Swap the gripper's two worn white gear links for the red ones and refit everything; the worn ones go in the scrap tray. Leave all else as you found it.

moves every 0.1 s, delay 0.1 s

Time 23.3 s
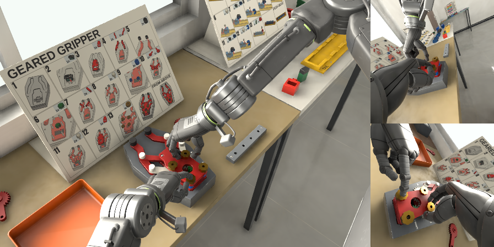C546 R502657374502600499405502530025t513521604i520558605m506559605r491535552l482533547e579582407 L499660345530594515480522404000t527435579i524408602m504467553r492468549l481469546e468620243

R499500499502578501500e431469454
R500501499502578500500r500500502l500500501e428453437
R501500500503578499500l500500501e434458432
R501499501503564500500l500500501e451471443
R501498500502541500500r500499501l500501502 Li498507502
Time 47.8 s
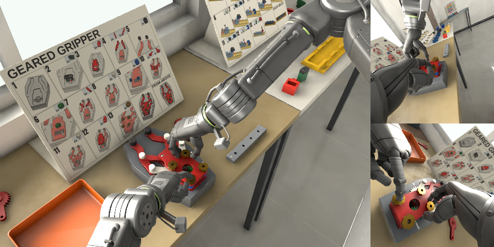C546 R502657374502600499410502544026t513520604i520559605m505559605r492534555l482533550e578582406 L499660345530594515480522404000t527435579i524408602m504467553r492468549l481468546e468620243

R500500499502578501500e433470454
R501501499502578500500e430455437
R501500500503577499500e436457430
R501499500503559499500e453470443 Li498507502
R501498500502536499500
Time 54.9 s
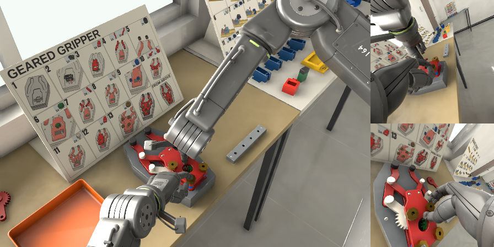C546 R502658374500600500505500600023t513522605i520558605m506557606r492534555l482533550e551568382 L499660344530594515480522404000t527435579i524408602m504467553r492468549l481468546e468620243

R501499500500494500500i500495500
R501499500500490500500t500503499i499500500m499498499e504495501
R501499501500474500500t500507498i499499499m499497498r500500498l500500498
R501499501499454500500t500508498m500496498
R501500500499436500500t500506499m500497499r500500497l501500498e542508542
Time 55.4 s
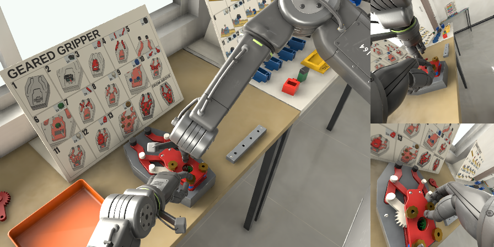C546 R502658374500600500488500599017t513524604i520555605m505554605r492534554l482533549e555566384 L499660344530594515480522405000t527435579i524407602m504467553r492468549l481468546e468620243

R501500499499426500500t500507498i500499500l501500498e558532561
R501499500499423501500t499508498m500497499r500500498e570549567
R502499501500422502500t499509497i500497499m500495498r500500498l500500498e571550556
R502499502500425502500r500500498l500500498e564539540
R502499502500429502500m500495498r500500498
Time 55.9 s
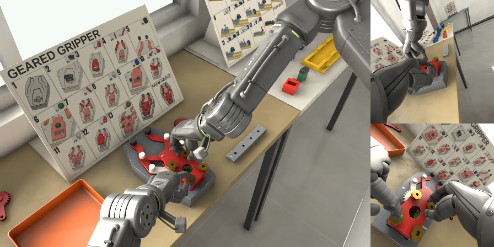C546 R502658374503600500406503534014t514527604i520554604m505554605r492534551l483533546e578579406 L499660345530594515480522404000t527435579i524408602m504467553r492468549l481468546e468620243

R501499502499434502500t498508498i499496500m500493498r500500498l500500498e527504509
R500498502499441503500r500500498e515509506
R498498502499447503500m500493498r500501498l500501499e513530510
R498498502499449503500m500492497l500501499e507549511
R499499502499442501500 Li498507503
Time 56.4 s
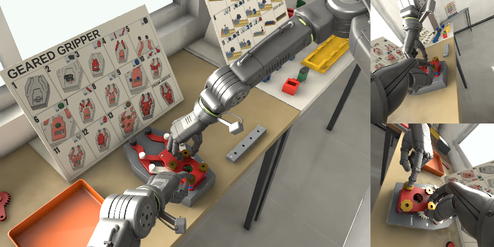C546 R502658374502600501408502460015t515526604i519553605m505554605r492534548l482533544e586587410 L499660344530594515480522404000t527435579i524407602m504467553r492468549l481468546e468620243

R500499502498434501500t496510497i500497499m500494498r499501499l500501499
R500499501497427500500e465535492
R500499500497425501500e452523486 Li499506502
R499499499497430501500e447506480 Li499507502e500501502
R499499499497436500500e445487474
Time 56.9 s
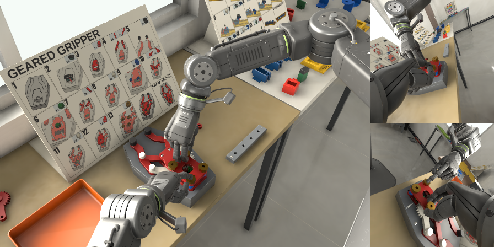C546 R502658374501600502477502403015t514527604i520554605m506555606r491535547l482535543e574600408 L499660345530594515480522404000t527435579i524408602m504467553r492468549l481468546e468620243

R499499498498446500500t495508497m499492497r500501500e444463468 Li498506502
R499498499499463500500 Li498506502
R499498500e475475482
hold
hold
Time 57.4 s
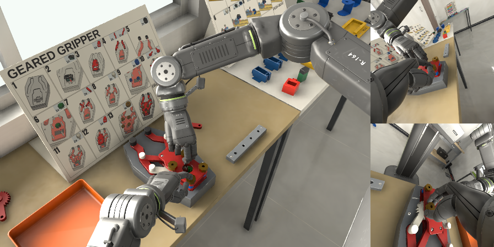C546 R502658374500600499534499406015t513525604i520553605m505554605r491536547l482535543e561590399 L499660345530594515480522404000t527435579i524408602m504467553r492468549l481468546e468620243

R500499500501499500500
Li498506501
hold
Ri500498499
R499499499500501500500t498504499i500499500m500497499 Li498507502
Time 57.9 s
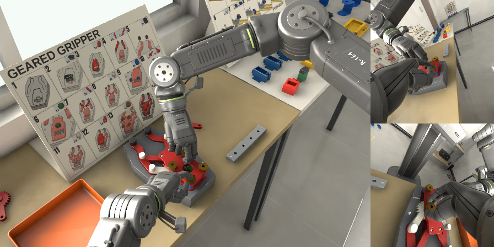C546 R502658374500600500536500407016t513526604i520553605m505555606r491536547l482535543e560589399 L499660345530594515480522404000t527435579i524408601m504467553r492468549l481468546e468620243

R499499499500503500500t500499500i499500500m500499500 Li498506502
R499498499500506500500i500501500m500501500
R500498499500509500500t500498500i500502500m500502500
R500498500500524500500t499498500i500502500m500502500 Li498506503
R501498500500545500500t499498500i500502500m500503500e537506522
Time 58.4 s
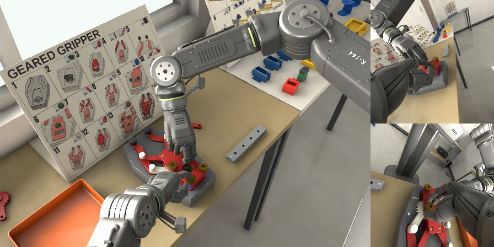C546 R502657374500600501525500403021t513523604i520556605m505557606r491536547l482535543e562589400 L499660345530594515480522404000t527435579i525407601m504467553r492468549l481468546e468620243

R501498500500563500500i500502500e553509528 Li497507503
R501497500500573501500t500499500i500501500
R501497500499575501500t500499500r500500501l500499502
R500497499499573502500t500499500r500500503l501498502
R500498498498565502500t500499500l501498502
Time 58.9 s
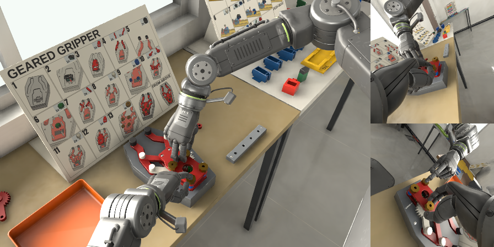C546 R502657375502600502437503422024t512521604i520558605m505559606r491536549l482534544e581586408 L500660345530594515480522404000t527435579i524408602m504467553r492468549l481468546e468621243

R500497497498551502500l500500501 Li498506501
R501497498498539502500r500500502l500500501e486443474 Li498505501
R502498499499531501500t500499500i500501500r500498503l500501503e486457477 Li498506502
R503499499500527500500r500498503l500500503e493479488 Li498506502
R502500498500526500500r500499503l500500503
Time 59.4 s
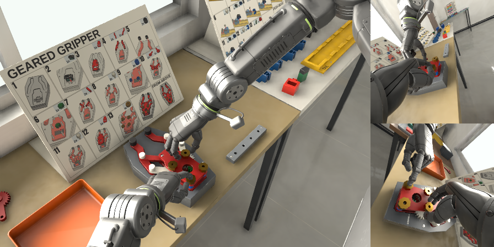C546 R502657374501600500405501470026t512520604i520558605m505559606r491535553l482533547e579567401 L499660344530594515480522404000t527435579i524407602m504467553r492468549l481468546e468620243

R501500497500535500500m500500499r500499502e512535519
R499500499500551500500e508555524
R499498502501566501500r500500501l500500501
R498497503501575502500r500500501e469529498
R499498502502578502500e449503480
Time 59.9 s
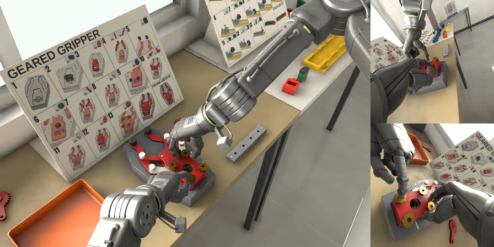C546 R502657374502600499408502538026t512520604i520558605m505559605r491534555l482533550e579581407 L499660345530594515480522404000t527435579i524408602m504467553r492468549l481468546e468620243

R499500499501578501500e435477460
R500501499502578500500e429460441
R501501500502578499500e433456430
R501499500503566499500e448466437
R501498500502543500500
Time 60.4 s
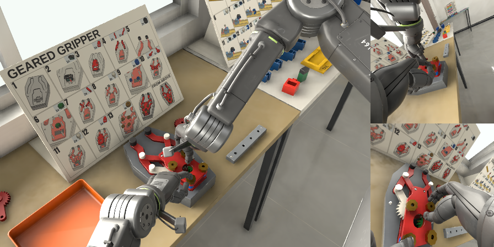C546 R502658374500600499495501600026t512520604i520558605m505559605r491534556l482533550e555569387 L499660344530594515480522404000t527435579i524407602m504467553r492468549l481468546e468621243

Li497507503
hold
hold
hold
R501500500500499499500t500502500i500498500m500498500 Li498506502
R501500500500497499500t500504500i500496500m500496500 Li498505502
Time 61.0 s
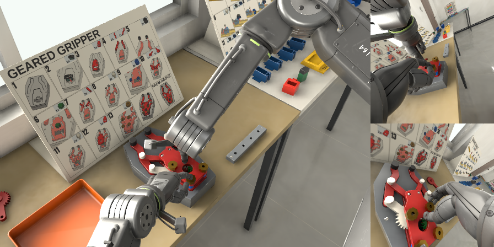C546 R502657374500600500506500600025t512521604i520558605m505559605r491534556l482533550e551567382 L499660344530594515480522405000t527435579i524408602m504467553r492468549l481468546e468621243

R501500500500493500500i500496500
R501499500500486500500t500504500i500497500m500496500
R501499501500468500500i500499500m500499500e514490508 Li498505501
R501499500500448500500t501507498i499497499m500498499r500500498l501500498e528494523
R501500500499432500500t501511497i499495498m500496498e546513547
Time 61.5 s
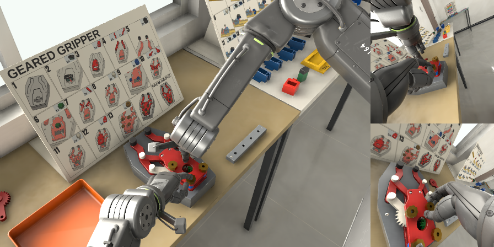C546 R502657374501600500484500599019t513524605i520555605m505555605r491534556l482533550e555565384 L499660344530594515480522404000t527435579i524407602m504467553r492468549l481468546e468620243

R502500499499425500500r500500497e564537566 Li498507502
R502499500499423501500t499510497i500496499m500495498l501500498e572553567
R502499501500423502500m500494498r500500498e569547552
R502499502500426502500r500500498l500500498e559535535 Li497507502
R502499502500430502500t498508497r500500498l500500498
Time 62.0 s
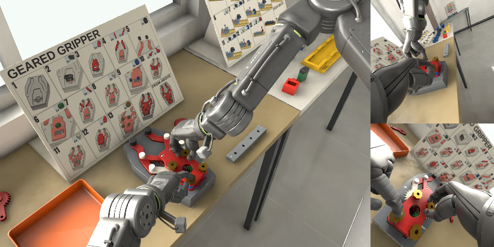C546 R502657374503600500407503538015t514526604i520553605m505555604r492534552l483533547e579579406 L499660345530594515480522404000t527435579i524408602m504467553r492468549l481468546e468620243

R501499502499436502500e523504508
R499498502499443503500t498508498r500500498l500501498e514513507
R498498502498448503500 Li498508503
R498499502498447502500
R499499502498440501500t497509497r500501498l500501499
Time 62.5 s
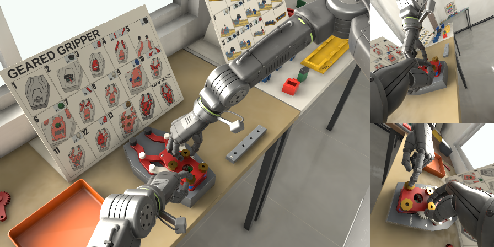C546 R502657374502600502410502456015t514526604i520553605m505554604r492533549l482534544e586586410 L499660345530594515480522404000t527435579i524407602m504467553r492468549l481468546e468620243

R499499501498432501500
R499499500497426501500e462534491
R499499500497426500500
R499499499497432500500e447506479 Le500501502
R499499498498438500500e444483472
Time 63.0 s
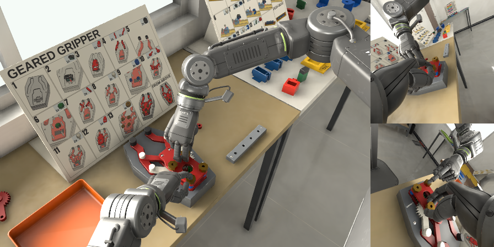C546 R502657374501600501483502402015t515527604i520554605m505555605r492534548l482535543e573599407 L499660345530594515480522404000t527435579i524408602m504467553r492468549l481468546e468620243

R499499498499451500500t495508498i499495499r500501499e450464469
R499498499499469500500 Li498507502
R499498500500485500500
hold
Li498507502
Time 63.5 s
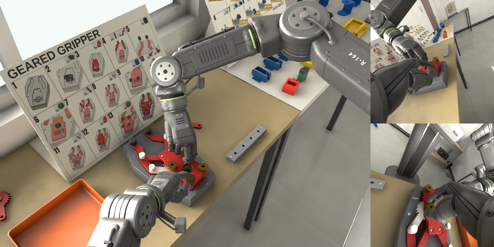C546 R502657374500600500535500406015t513526604i520553605m505555605r492535547l482535543e561590399 L499660345530594515480522404000t527435579i524408602m504467553r492468549l481468546e468621243

hold
Rt497507498i500497499m500496499r500501500 Li498506502
R499499499500501500500t499503499i500499499m500498499
R499499499500503500500t500499500i500501500m500501500r500499500
R499498499500507500500t500499500r500499500e502497501
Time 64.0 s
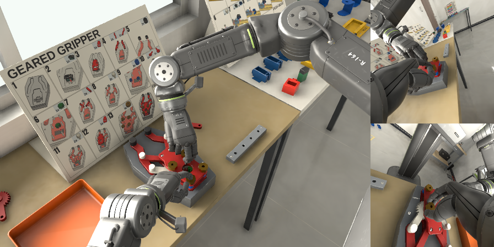C546 R502657374500600500535500406016t514525604i520553605m506555605r492536547l482535543e561590399 L499660345530594515480522404000t527435579i524408602m504467553r492468549l481468546e468621243

R500498499500513500500t499498500i500502500m500501500
R500498499500531500500t499498500i500502500m500502500
R501498499500550500500t499498500i499502500m500502500e541508524
R501498500500567500500m500501500
R502497500499574501500t500498500i500501500r500500501l500500501
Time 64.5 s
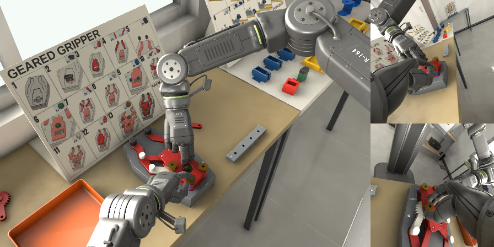C546 R502657374501600501499501400022t513522604i520556605m506558605r492535547l482535543e571590405 L499660345530594515480522405000t527435579i524408602m504467553r492468549l481468546e468621243

R501496500499575501500i500501500r500499502l500499503e547481514
R501497498499572502500r500499505e531464502
R500497498499561502500l500500502
R500497497498548502500l500500501
R501498498498536502500r500500502l501499502e485446473
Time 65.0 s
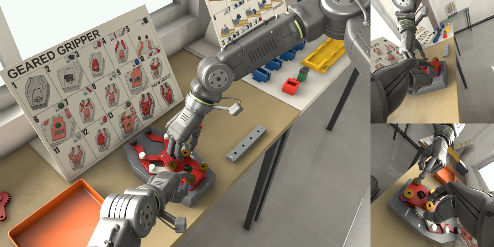C546 R502657374502600502417502445025t513521604i520558605m506558605r492534552l482534546e582575406 L499660345530594515480522404000t527435579i524408602m504467553r492468549l481468546e468621243

R502499499499530501500i500501500l501499502e486462478
R502499499500527500500m500501500r500500502l501499502e496486492
R502499498500528499500e506515509
R500500498500541500500r500500502l500500502e512545523
R499499501501557501500e503554522
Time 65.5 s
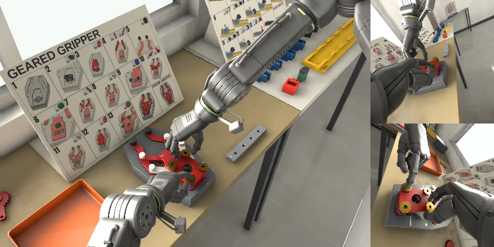C546 R503657374502600500401502484025t513521604i520559605m506559605r492534554l483533549e581571404 L499660345530594515480522404000t527435579i524408602m504467553r492468549l481468546e468621243

R499498503501571502500
R499497503502577502500e461519491
R499499500501578502500e442491471
R499501498502578501500e431466451 Li498505502
R500501499502578500500e430454434
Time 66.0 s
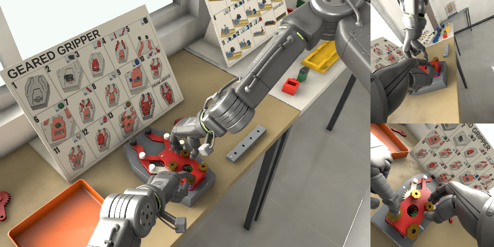C546 R502657374501600498438502579026t513521604i520559605m506559605r492534555l482533550e567577400 L499660345530594515480522404000t527435579i524408602m504467553r492468549l481468546e468620243

R501500500503576499500e438462433
R501498501503557499500e458477449
R501498500502534500500
hold
hold
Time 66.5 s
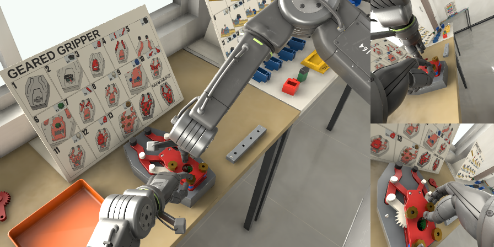C546 R502657374500600500505500600026t513521604i520559605m506559605r492534555l482533550e552568383 L499660344530594515480522404000t527435579i524407602m504467553r492468549l481468546e468621243

hold
hold
Rt500504500i500496500m500495500
hold
Rt499504500i500496500m500495500 Li497506502
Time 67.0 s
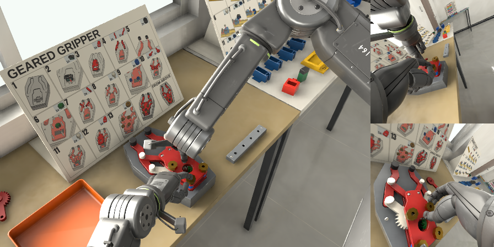C546 R502657374500600500506500600019t513523605i520555605m506555606r492534555l482533550e551568382 L499660344530594515480522404000t527435579i524407602m504467553r492468549l481468546e468621243

R501499501t500502500i500499500m500499500
Rt500506498i500498499m500498498r500500498l500500499
Rt501510497i500497499m499496498l500500498
R501500500500499500500r500500497 Li498507502
R501500500500498500500t501511497i499496499m500496499l501500498
R501500500500495500500t501511497i499495499r500500498l501500498
R501499501500492500500m500496499r500500498
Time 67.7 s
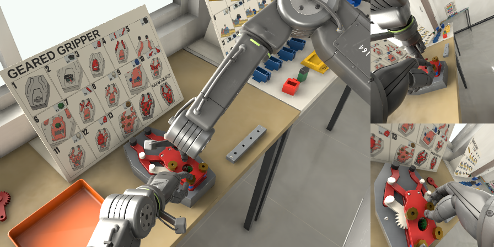C546 R502657374500600500504500600017t513525604i520554605m505554604r492534552l483533547e552568382 L499660344530594515480522404000t527435579i524407602m504467553r492468549l481468546e468621243

R500499501500480500500r500500498l500500498
R500499501500461500500r500500498l500500498e519491513
R501500501499442500500r500500498e533496528
R501500500499431500500e549514547
R501500499499426500500t500512497r499501498l500501499e562535561
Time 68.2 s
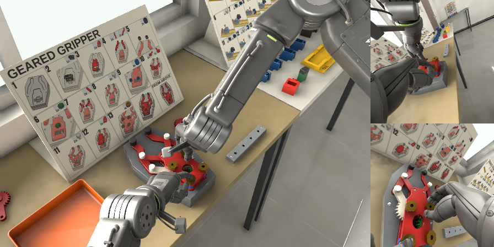C546 R502657374501600500452501588016t513524604i520554605m505553604r492533549l483533545e560566390 L499660344530594515480522404000t527435579i524407602m504467553r492468549l481468546e468621243

R501500499499425501500e568549560
R501499500500425501500e565547548
R502500501500426501500e556537533
R501500501499429502500r500501499l500501499
R500500501499436502500e522510509
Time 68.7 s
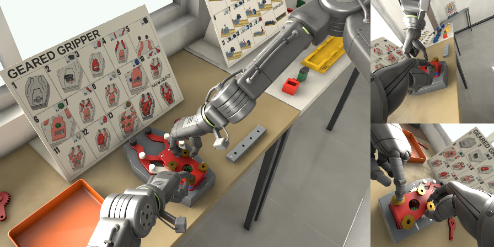C546 R503657374504600501400504504016t512526604i520555605m505554605r491535548l482534544e583581408 L499660345530594516480522405000t527435579i524408602m504467553r492468549l481468546e468621243

R499499501498444503500e512522508
R498499501499446503500e509545511
R499500501498440502500 Li498506502
R500499500498441501500
R500498499497456501500
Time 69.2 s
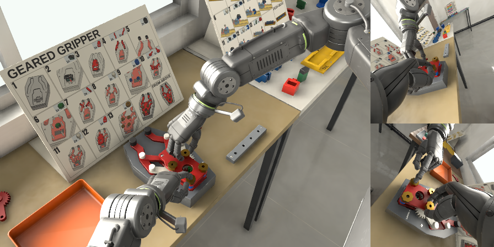C546 R502657374502600502428503431015t514526604i520555605m505553605r492535547l482535543e585594411 L499660345530594515480522404000t527435579i524408602m504467553r492468549l481468546e468621243

R500497498t499509497i499493498r500501500 Li498506502
R501495499
R501494499
hold
hold
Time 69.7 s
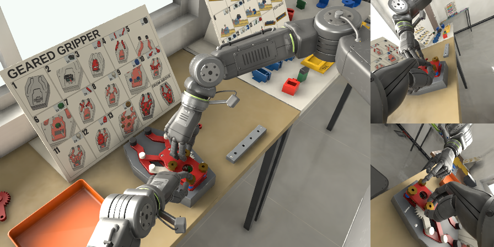C546 R502656374501600500444501417016t513526604i520555605m505553605r492536547l482535543e584598411 L499660345530594516480522405000t527435579i524408602m504467553r492468549l481468546e468621243

Li497505502
hold
hold
R500498499500497500500
R500498499500493500500
R500499499500486500500
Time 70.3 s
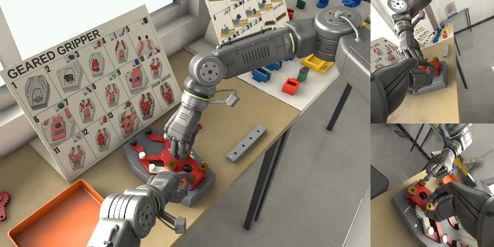C546 R502656374501600500448501415016t513526604i520555605m505553605r492536547l482535543e583598411 L499660345530594516480522405000t527435579i524408602m504467553r492468549l481468546e468621243

R501499499500477500500 Li498504501
R501499499500463500500
R501499499499450500500e460505486
R500499498499444500500e452492480 Le500501503
R500499497499444500500e446468472
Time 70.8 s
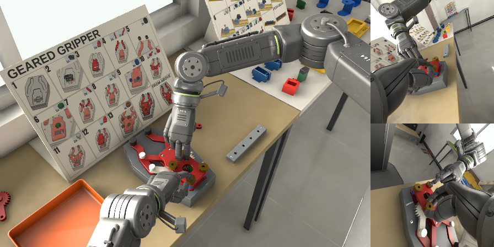C546 R502656374501600500494500400016t512526604i520554605m505553605r492536547l482535543e572600407 L499660345530594515480522405000t527435579i524408602m504467553r492468549l481468546e468620243

R500498498500453500500e450454468
R501497500500470500500t502511497m501499500e465459474
hold
hold
hold
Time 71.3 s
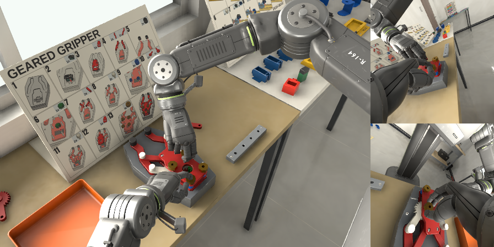C546 R502656374500600499535499406016t513526604i520554605m505553605r492536547l482535543e560588398 L499660344530594515480522404000t527435579i524407602m504467553r492468549l481468546e468621243

hold
R500493500501504500500
R501487500501509500500
R505485501501520500500
R509487503500531500500e534496519
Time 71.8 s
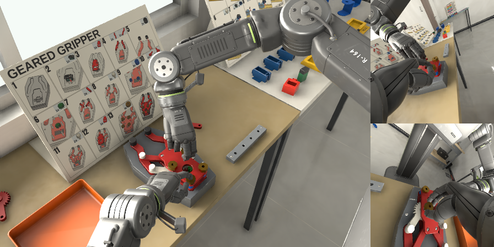C546 R502652374501600501523501403016t513526604i520554605m505554605r492536547l482535543e562585399 L499660344530594515480522405000t527435579i524407602m504467553r492468549l481468546e468621243

R514492506500540500500e548505526
R517494508499543500500e555510527
R519496509499545501500e556506523
R520497508500544501500
R520499508500544500500
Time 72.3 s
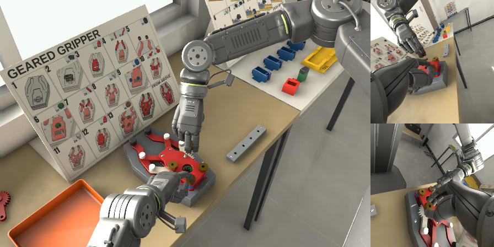C546 R508651377500600501470501405016t513526604i520554605m506554605r492536547l482535543e583586409 L499660345530594515480522404000t527435579i524408602m504467553r492468549l481468546e468621243

R519501507499544500500m500497498e547495508
R518504507499544500500e545499506 Li498505502
R518508506500544500500e542504505
R517510506500544501500e537507503
R517511505500544501500e535513503
